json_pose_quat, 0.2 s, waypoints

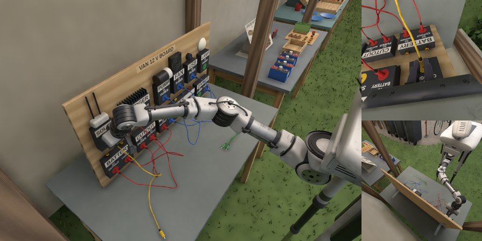R 890 345 289, 50 0 -87, 0 100 -1, 11. Base. Camera 328 646 946, 45 -58 -68, -80 -60 -1
{"arm": {"position": [0.890, 0.345, 0.289], "rotation": [0.257, -0.003, 0.966, -0.002], "gripper": 0.011}, "base": [0.000, 0.000, 0.000]}

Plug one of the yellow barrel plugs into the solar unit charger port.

{"arm": {"position": [0.905, 0.346, 0.287], "rotation": [0.260, -0.005, 0.965, 0.000], "gripper": 0.000}}
